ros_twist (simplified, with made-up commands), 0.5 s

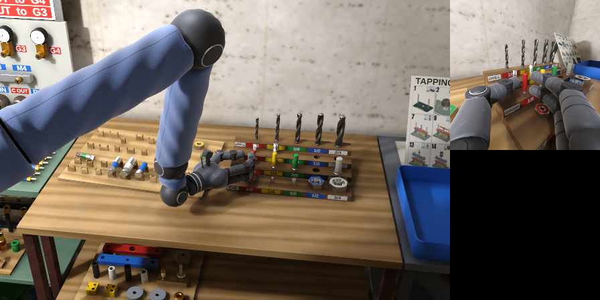R 176 -1075 78, 2 -100 0, -100 -2 -2, 19, tips 0 -21 176, 15 20 178, -15 20 178. Base. Camera -827 -118 967, 64 -56 -53, -66 -76 1

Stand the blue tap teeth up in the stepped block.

twist: {linear: {x: 0.014, y: 0.028, z: 0.033}, angular: {x: 0.04, y: 0.01, z: 0.04}}
gripper: {position: 0.025}
thumb: {thumb_x: 0.000, thumb_y: -0.006, thumb_z: 0.000}
index: {index_x: 0.000, index_y: 0.009, index_z: 0.000}
middle: {middle_x: 0.000, middle_y: 0.007, middle_z: 0.000}
cmd_vel: {linear: {x: 0.000, y: 0.000}, angular: {z: 0.000}}
